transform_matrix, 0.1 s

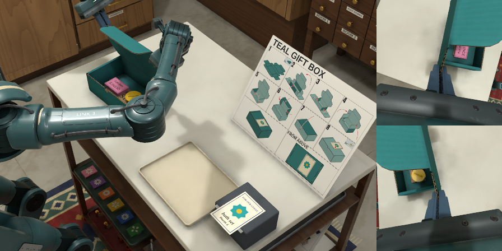R 568 -172 168, 16 46 -87, 99 -4 15, 2. L 576 103 166, 13 -47 -87, -99 2 -16, 4. Base. Camera -211 -1088 1108, 49 52 -70, 72 -70 -1
right matrix: -0.034 0.987 0.155 0.568 0.887 -0.042 0.461 -0.172 0.461 0.153 -0.874 0.168; gripper: 0.002
left matrix: -0.090 -0.987 0.131 0.576 -0.882 0.018 -0.471 0.103 0.463 -0.158 -0.872 0.166; gripper: 0.004
base: 0.000 0.000 0.000

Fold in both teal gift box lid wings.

right matrix: 0.043 0.980 0.195 0.559 0.880 -0.130 0.456 -0.171 0.472 0.152 -0.868 0.167; gripper: 0.000
left matrix: -0.013 -0.985 0.172 0.567 -0.881 -0.070 -0.468 0.103 0.473 -0.158 -0.867 0.166; gripper: 0.000
